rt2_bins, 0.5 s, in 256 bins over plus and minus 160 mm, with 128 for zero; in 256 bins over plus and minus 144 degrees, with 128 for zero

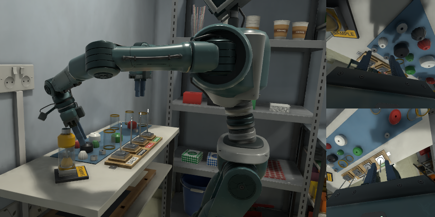R 436 -171 212, -1 1 -100, -30 -95 -1, 24. L 511 183 78, -35 -20 -91, 51 -86 0, 51. Base. Camera -21 978 369, 28 -94 -18, -96 -29 5

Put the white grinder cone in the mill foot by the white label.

0 146 36 130 128 128 121 199 128 127 115 128 129 128 138 128 128 128
